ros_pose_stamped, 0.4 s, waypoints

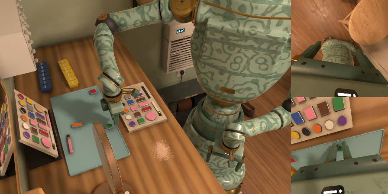R 424 -387 847, -1 0 -100, 73 68 0, 19. L 345 60 667, 0 0 -100, 0 -100 0, 110. Base. Camera 1029 -32 1651, -67 -25 -70, -36 93 1
right_pose: {position: {x: 0.4245, y: -0.3871, z: 0.8470}, orientation: {x: -0.399, y: -0.917, z: 0.001, w: 0.002}}
right_gripper: {position: 0.0190}
left_pose: {position: {x: 0.3450, y: 0.0598, z: 0.6669}, orientation: {x: -1.000, y: 0.000, z: 0.000, w: 0.001}}
left_gripper: {position: 0.1100}
base: {forward: 0.0000, left: 0.0000, turn_left: 0.000}

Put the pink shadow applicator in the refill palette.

right_pose: {position: {x: 0.4631, y: -0.4192, z: 0.8565}, orientation: {x: -0.559, y: -0.829, z: 0.003, w: 0.001}}
left_pose: {position: {x: 0.3459, y: 0.0599, z: 0.6666}, orientation: {x: -1.000, y: 0.000, z: 0.000, w: 0.000}}
